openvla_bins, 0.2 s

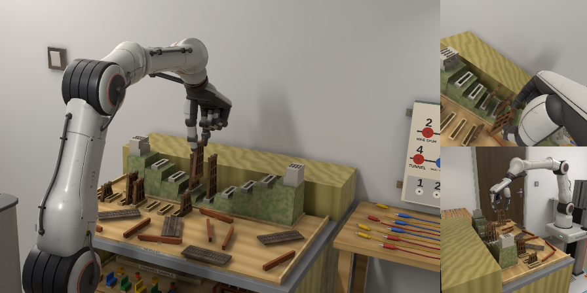R -58 -13 1716, -6 96 29, 43 -23 87, 23, tips 22 36 176, 21 97 178, 9 64 89, -14 60 79, -31 60 72. Base. Camera 1597, 3 -95 -30

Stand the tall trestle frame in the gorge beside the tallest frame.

162 130 128 134 130 124 14 128 128 128 128 128 128 128 128 128 128 128 128 128 128 128 128 128 128
